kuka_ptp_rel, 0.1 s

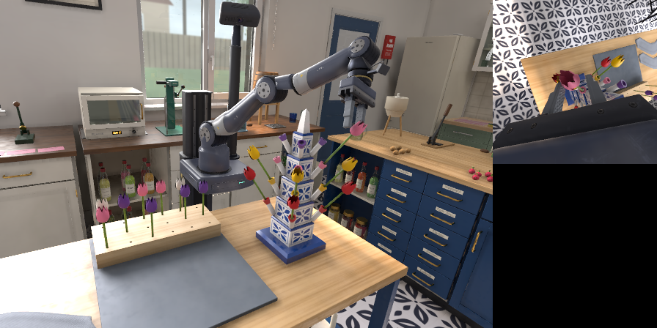R joints -20 58 3 -28 104 5, 704 121 399, 34 -36 -87, 0 -92 39, 41. Torso joints 584. Base. Camera 1230 -529 553, -81 49 -34, 50 86 5

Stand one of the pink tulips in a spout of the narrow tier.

GRIP(52.1)
